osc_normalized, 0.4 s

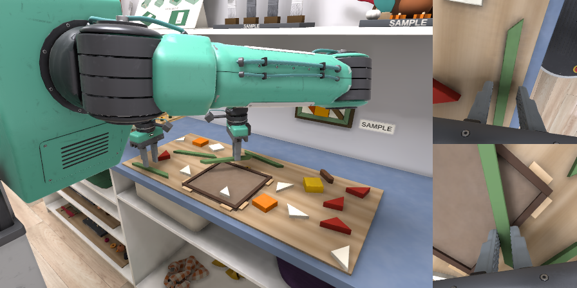R 556 -110 68, 0 0 -100, 67 75 0, 16. L 375 135 49, 1 0 -100, -100 -4 -1, 32. Base. Camera -138 -569 484, 72 57 -41, 61 -79 -2

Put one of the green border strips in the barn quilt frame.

[-0.137, 0.176, -0.011, -0.004, 0.001, 0.464, 0.85, -0.005, 0.024, -0.013, -0.004, 0.001, 0.026, 0.42, 0.000, 0.000, 0.000]
